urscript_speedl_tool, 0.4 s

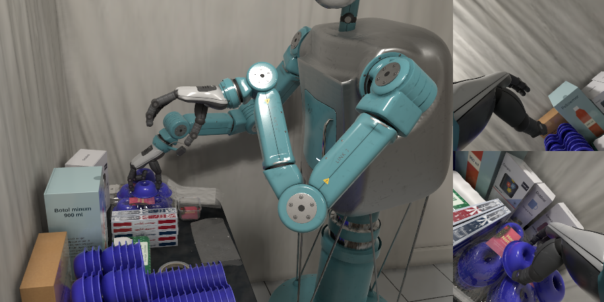R -227 641 1191, 1 100 0, -97 1 -26, 42, tips 15 7 124, 15 84 125, 6 43 72. L -105 324 866, -52 85 -10, 83 53 16, 80, tips 15 1 124, 21 -94 126, 4 -95 125. Camera 755, 2 39 92, 100 -5 0

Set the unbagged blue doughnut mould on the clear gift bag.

speedl(in_tool([0.013, -0.013, -0.093, 0.00, 0.00, 0.00]), a=5) # right
rq_move(190) # right
set_thumb([0.000, 0.008, -0.003]) # right
set_index([0.002, -0.005, -0.002]) # right
set_middle([0.000, 0.000, -0.011]) # right
speedl(in_tool([0.000, 0.000, 0.000, 0.00, 0.00, 0.00]), a=5) # left
rq_move(43) # left
set_thumb([0.000, 0.000, 0.000]) # left
set_index([0.000, 0.000, 0.000]) # left
set_middle([0.000, 0.000, 0.000]) # left
